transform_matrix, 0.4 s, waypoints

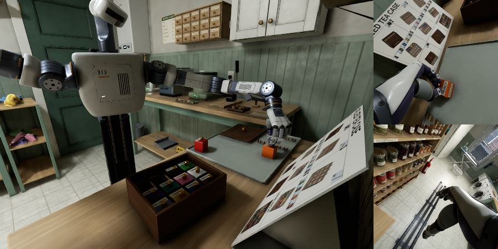R 444 -392 355, 0 0 -100, 42 -91 0, 96, tips 15 -12 123, 21 106 124, 4 106 125, -13 107 122, -28 104 102. L 582 504 72, 0 0 -100, -86 51 0, 8, tips 15 -34 124, 24 -58 126, 7 -57 126, -10 -40 66, -22 -39 60. Base. Camera 970 -127 376, -82 48 -32, 51 86 -1
right matrix: 0.908 0.419 -0.001 0.444 0.419 -0.908 0.001 -0.392 -0.001 -0.001 -1.000 0.355; gripper: 0.096; thumb: 0.015 -0.012 0.123; index: 0.021 0.106 0.124; middle: 0.004 0.106 0.125; ring: -0.013 0.107 0.122; little: -0.028 0.104 0.102
left matrix: -0.512 -0.859 -0.003 0.582 -0.859 0.512 0.001 0.504 0.000 0.003 -1.000 0.072; gripper: 0.008; thumb: 0.015 -0.034 0.124; index: 0.024 -0.058 0.126; middle: 0.007 -0.057 0.126; ring: -0.010 -0.040 0.066; little: -0.022 -0.039 0.060
base: 0.000 0.000 0.000

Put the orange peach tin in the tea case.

right matrix: 0.908 0.419 -0.001 0.444 0.419 -0.908 0.001 -0.392 0.000 -0.001 -1.000 0.355
left matrix: -0.512 -0.859 -0.002 0.582 -0.859 0.512 0.001 0.504 0.000 0.003 -1.000 0.071; gripper: 0.000; thumb: 0.016 -0.039 0.123; index: 0.023 -0.055 0.125; middle: 0.006 -0.054 0.125; ring: -0.010 -0.040 0.063; little: -0.021 -0.039 0.057
